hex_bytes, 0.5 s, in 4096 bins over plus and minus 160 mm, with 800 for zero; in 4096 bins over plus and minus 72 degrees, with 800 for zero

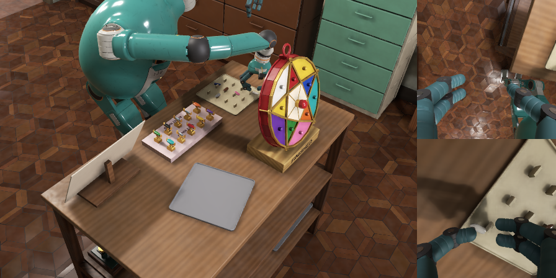R 203 1057 1423, -13 99 0, -99 -13 -3, 24, tips 0 -21 129, 12 19 130, -12 20 130. L 211 879 1765, 0 100 -1, -48 -1 -88, 60, tips 0 39 145, 12 -38 146, -12 -38 146. Base. Camera 1090, 1 68 73, 100 -2 0

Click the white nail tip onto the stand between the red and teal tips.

7D27D581E834787C7BD9A8007E8822800810818800806818800800800800800800861800800800800800800800800800800800800
